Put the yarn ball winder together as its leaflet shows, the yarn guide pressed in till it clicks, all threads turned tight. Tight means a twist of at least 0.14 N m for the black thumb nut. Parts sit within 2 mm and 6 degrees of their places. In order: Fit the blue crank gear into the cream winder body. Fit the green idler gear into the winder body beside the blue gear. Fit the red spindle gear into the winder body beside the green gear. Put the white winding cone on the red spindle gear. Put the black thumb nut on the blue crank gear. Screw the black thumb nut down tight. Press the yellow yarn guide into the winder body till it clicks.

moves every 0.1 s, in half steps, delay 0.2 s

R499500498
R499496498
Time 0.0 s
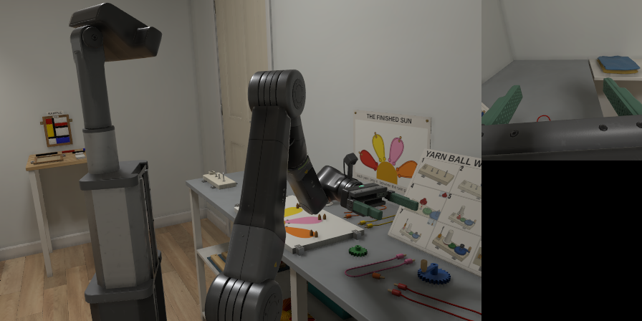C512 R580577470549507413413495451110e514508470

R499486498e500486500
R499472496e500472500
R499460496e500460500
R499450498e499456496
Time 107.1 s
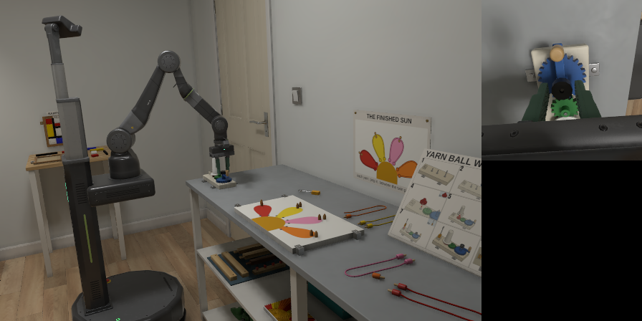C512 R470614729501600501412501452034e416481741

R498498501500396500500
R498498501498434501500
hold
hold
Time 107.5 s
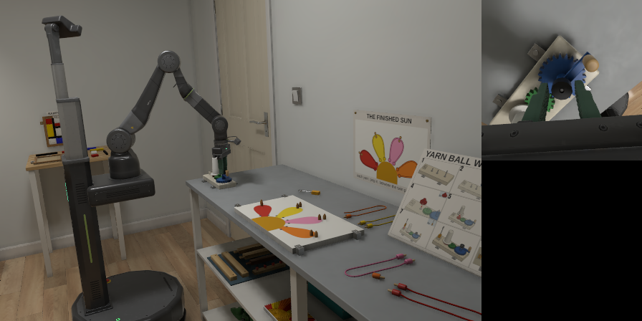C512 R470614729500600501470501405034e416481741

R496500501502500499486
hold
hold
hold
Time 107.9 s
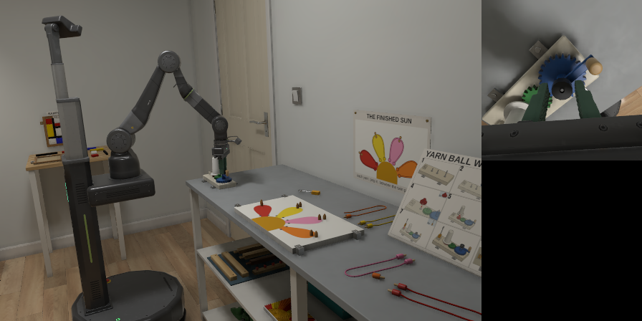C512 R470615729500600501474501403034e416481741

hold
hold
R498498501500508500500
R498498501500546500492
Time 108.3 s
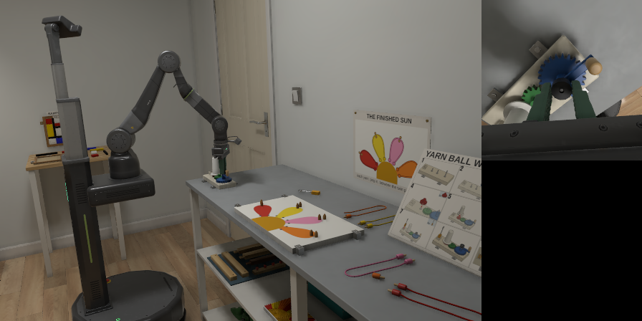C512 R470615729500600501474501403027e416481741

R498498501500588500500
R498498501500606500500
R498498501500610500500
R498498501500610500500
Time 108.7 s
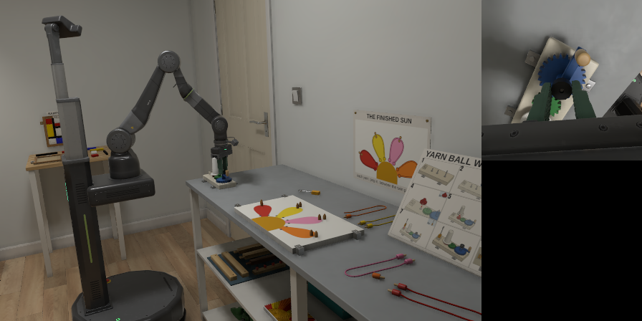C512 R470615729501600501436501423026e416481741

R498498501500610500500
R498498501501610502500
R497498499501610502500
R497498499500610500500
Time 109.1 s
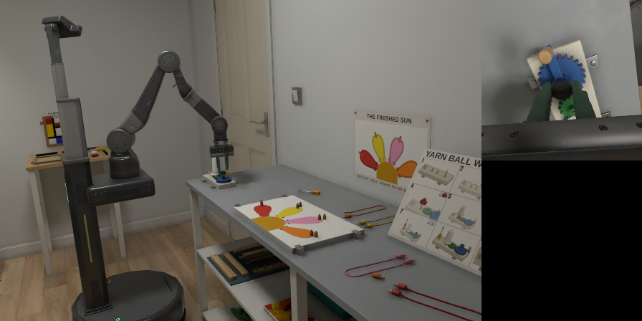C512 R470615729501600500400501494026e416481741

R497498499500612500500
R498498501503612501500
R498498501503610501500
R498498501500610500500
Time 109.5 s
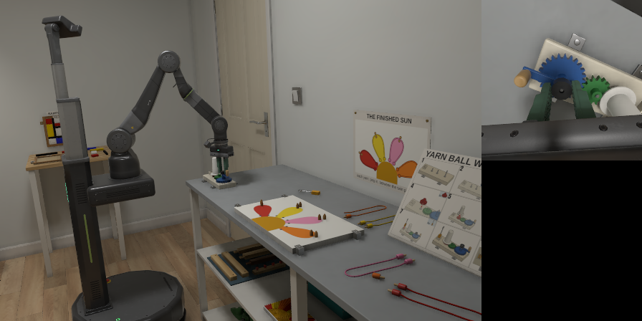C512 R470615729501600500428501570026e416481741

R498498501500610500500
R498498501502610499500
R498498501502612499500
R498498501502612499500
